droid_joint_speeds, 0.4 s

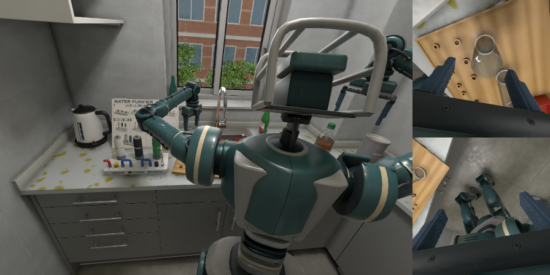R joints 162 53 -112 106 -39 114 -95, 281 -249 459, 0 0 -100, -48 -88 0, 110. L joints 88 61 -75 85 88 -103 89, 492 390 201, 0 0 -100, 91 -42 0, 76. Torso joints 388. Base. Camera -428 116 686, 85 17 -50, 24 -97 7

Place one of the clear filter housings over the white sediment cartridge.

[0.00, 0.00, 0.00, 0.00, 0.00, 0.00, 0.00, 0.00, 0.01, -0.07, -0.11, -0.03, 0.00, 0.10, 0.15, 0.31, 0.000, 0.000, 0.000, 0.000]
